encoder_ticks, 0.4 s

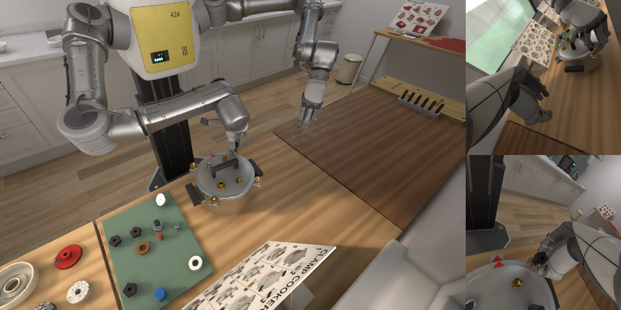R joints 65 33 -65 106 101 -71 -52, 496 34 167, -1 0 -100, -63 78 0, 25, tips 15 29 134, 25 70 135, 7 72 135, -11 46 60. L joints 71 80 -82 119 89 -35 -2, 603 271 232, 0 0 -100, -57 82 0, 32, tips 15 -27 135, 26 -74 136, 7 -75 136, -11 -43 71. Torso joints 802. Base. Camera 956 -342 703, -55 44 -71, 61 79 2
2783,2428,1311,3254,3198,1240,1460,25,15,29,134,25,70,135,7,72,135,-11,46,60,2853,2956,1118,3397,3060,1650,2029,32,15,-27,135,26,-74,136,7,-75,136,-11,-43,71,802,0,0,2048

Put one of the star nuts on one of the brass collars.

2776,2424,1306,3249,3190,1244,1454,11,15,53,126,23,57,131,6,61,131,-11,46,61,2853,2955,1118,3395,3062,1650,2027,32,14,-27,134,26,-74,136,7,-75,135,-11,-43,71,802,0,0,2048
